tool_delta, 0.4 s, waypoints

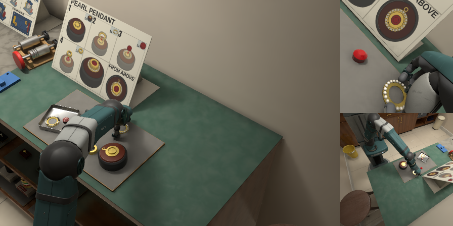R -159 1157 1095, -12 99 5, 39 0 92, 28, tips 16 17 108, 16 77 108, 6 44 68. Camera 1164, 1 70 71, 100 -1 0

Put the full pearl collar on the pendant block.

R500497490500500500485t501517495i502484494m500500496
